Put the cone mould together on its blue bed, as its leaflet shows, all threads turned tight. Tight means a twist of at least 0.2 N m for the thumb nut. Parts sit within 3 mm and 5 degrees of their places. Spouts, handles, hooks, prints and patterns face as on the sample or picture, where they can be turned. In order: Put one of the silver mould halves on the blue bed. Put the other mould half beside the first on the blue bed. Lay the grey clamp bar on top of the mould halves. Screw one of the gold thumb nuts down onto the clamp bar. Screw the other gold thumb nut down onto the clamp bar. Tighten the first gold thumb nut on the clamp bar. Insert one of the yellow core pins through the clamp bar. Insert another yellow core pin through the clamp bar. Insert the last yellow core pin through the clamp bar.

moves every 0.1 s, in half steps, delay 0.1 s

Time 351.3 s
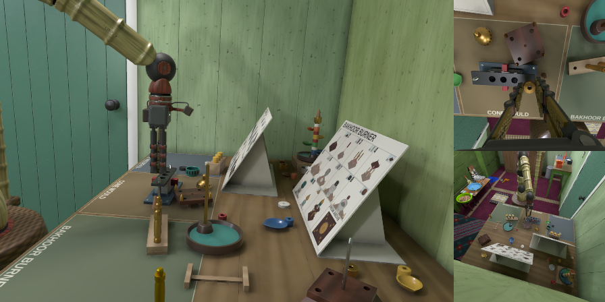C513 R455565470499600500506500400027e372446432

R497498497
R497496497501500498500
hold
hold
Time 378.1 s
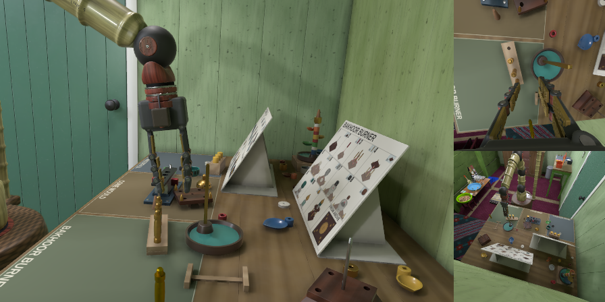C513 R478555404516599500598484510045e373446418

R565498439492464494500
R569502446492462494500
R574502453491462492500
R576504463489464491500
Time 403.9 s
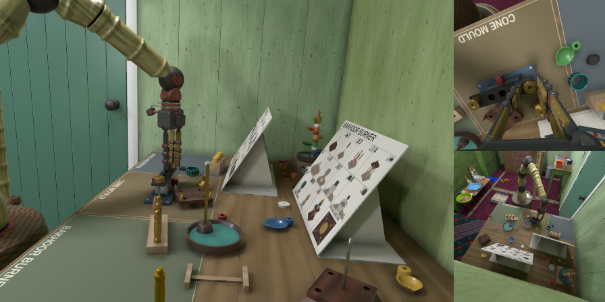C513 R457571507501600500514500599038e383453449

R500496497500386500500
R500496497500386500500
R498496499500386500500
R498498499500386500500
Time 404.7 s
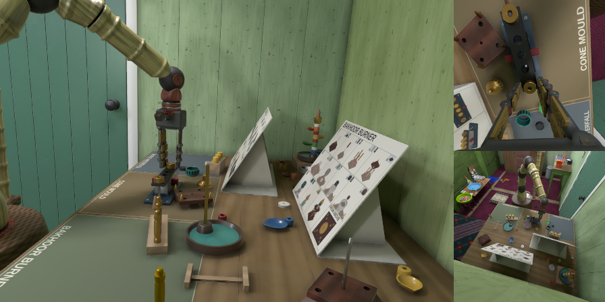C513 R457571507500600500400500504038e384454449

R498496499500386500500
R498496499500386500500
R498498499500386500500
R496498499500386500500
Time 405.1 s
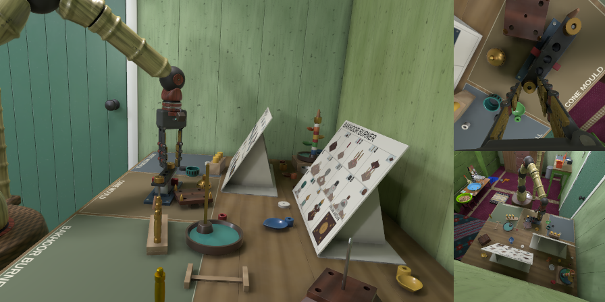C513 R457571508500600500422500437038e384454449

R496496499500386500500
R497496497500386500478
R497496497500386500500
R497496497500402500500
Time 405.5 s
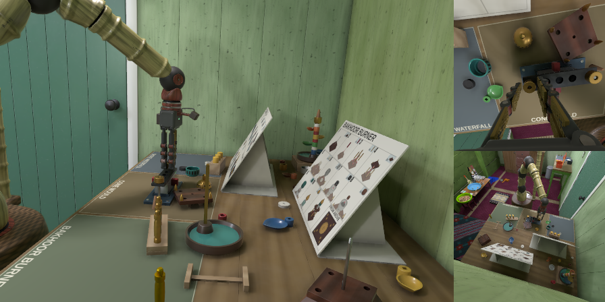C513 R457571508500600500506500400038e384454450

R498496499500480500500
R498496499501564498500
R498498499501606498500
R498498496500612500500
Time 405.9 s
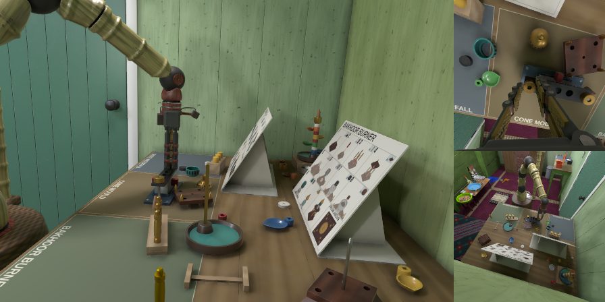C513 R457571508500600500503500400028e384454449

R500498497500614500500
R498498496500614500500
R498498496501614498500
R498498496501614498500
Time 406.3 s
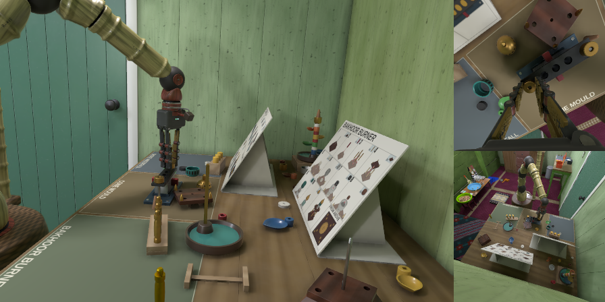C513 R457571508500600500436500424028e384454449

R498498496501614498500
R498498496501614498500
R498498496501614498500
R498498496500614497500
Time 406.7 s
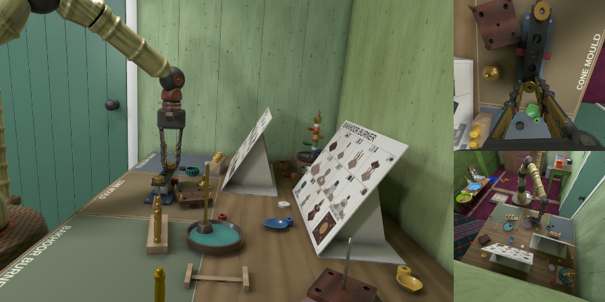C513 R457571508500600500400500496027e384454449

R498498496500614497500
R498498496500612497500
R497498495500612497500
R495498496498614499500
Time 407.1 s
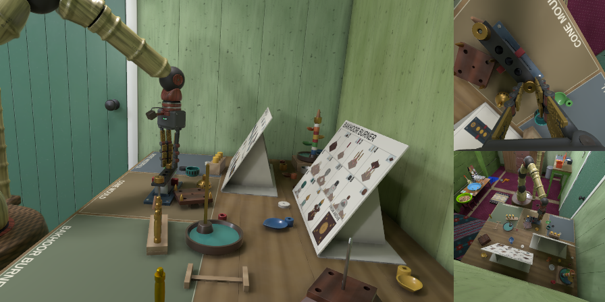C513 R457572508500600500430500571027e384454449

R495498496498614499500
R495498496498614499500
R495498496498614499500
R497498497498614499500
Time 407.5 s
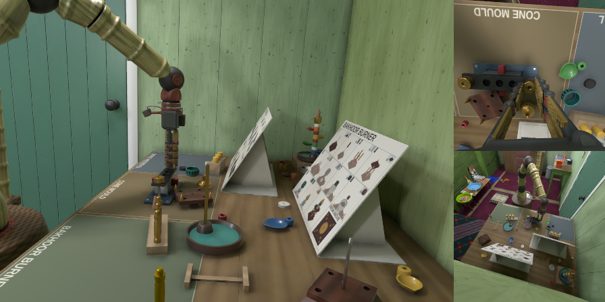C513 R457572508501600500506500600027e384454449

R497498497498614499500
R497498497498614499500
R497498497498614499500
R497498497500612500500
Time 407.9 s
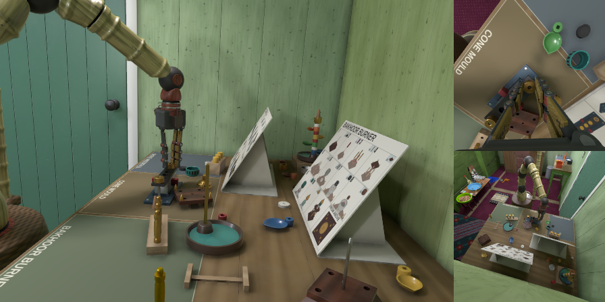C513 R457572508501600500578500563027e384454449

R497498497500612500500
R497498497500614500511
R497498497500614500500
R497498497500606500500
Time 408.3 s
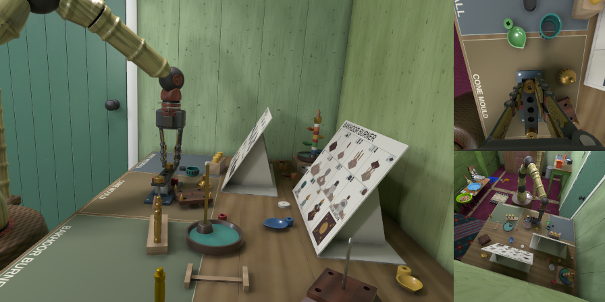C513 R457572508500600499597500475027e384454449

R497498497500568500500
R498496499500526500500
hold
hold
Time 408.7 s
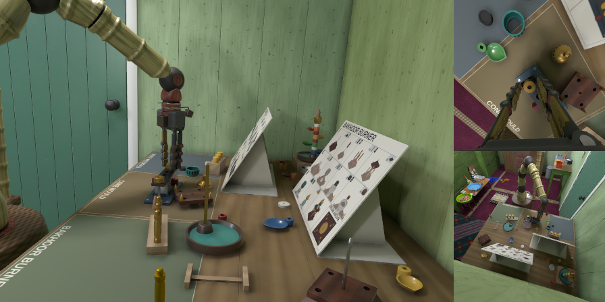C513 R456572507500600499579500438039e384454449

hold
hold
R498496499500454500500
R498496499500408500500
R497496497500388500500
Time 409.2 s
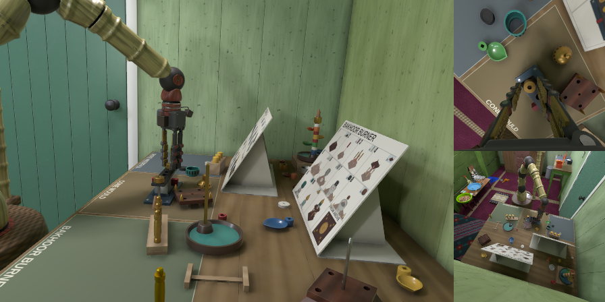C513 R457572508500600499586500448038e384454450

R497496497500386500500
R497496497500386500500
R500496497500386500500
R500496497500386500500
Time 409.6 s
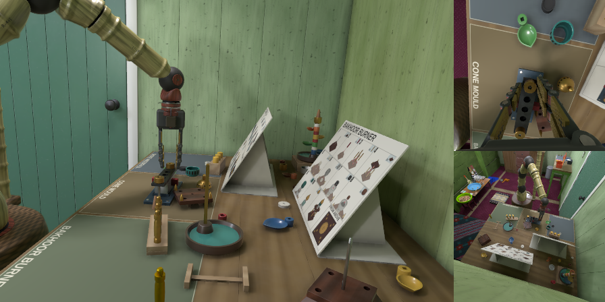C513 R456572508501600499596500528038e384454450

R500496497500386500500
R498496499500388500500
R498496499500388500500
R500498497499386502500
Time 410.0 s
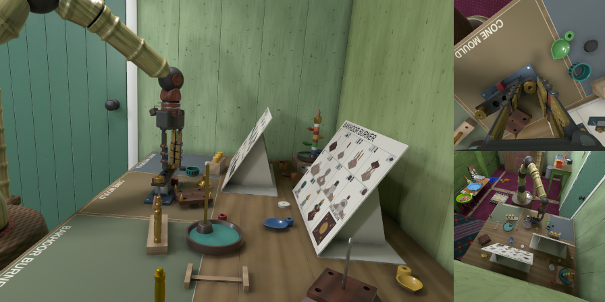C513 R457572507501600499534500594038e383454449

R500498497499386502500
R500496497500386500500
R498496499500386500500
R498496499500386500500
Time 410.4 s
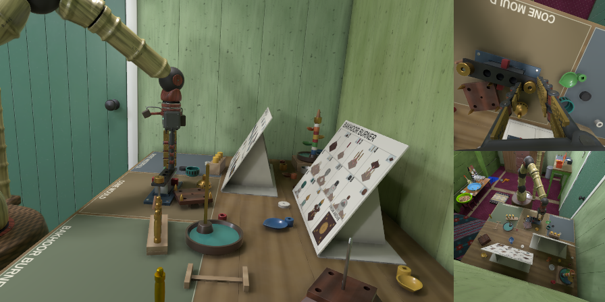C513 R457572507501600500463501593039e384454449

R498496499500388500500
R498496499500388500500
R498496499500386500500
R497496500500386500500
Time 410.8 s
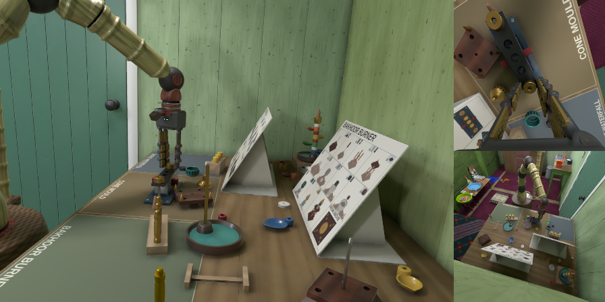C513 R457572507501600500406501535038e384454449

R497496500500386500500
R498496499500386500500
R498496499500388500500
R498498499500388500500
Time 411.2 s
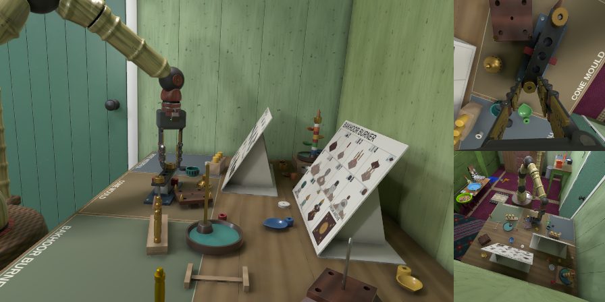C513 R457572508501600500411501454038e384454449

R496498499500386500500
R496496499500386500500
R496496499500386500478
R498496499500386500500
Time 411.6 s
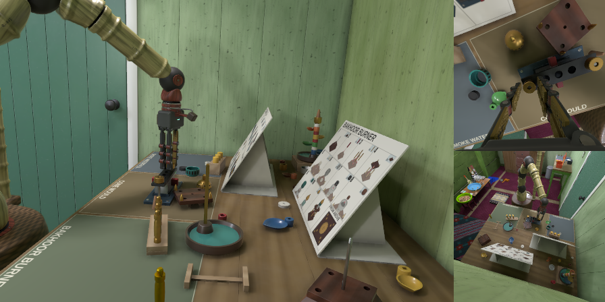C513 R457572508500600500474500403038e384454449

R498496499500402500500
R498496499500480500500
R497498497500562500500
R498498496500604500500
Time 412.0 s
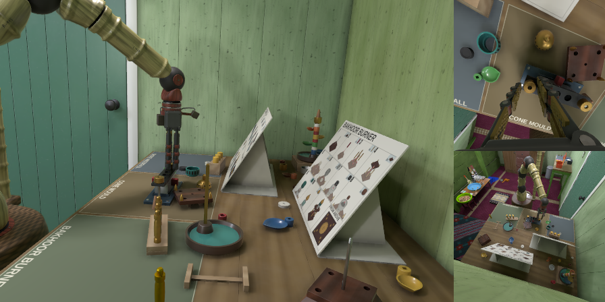C513 R457572508500600500530500404038e384454450

R500496497500614500500
R498496499501614498500
R498496499500614497500
R498498496500614500500
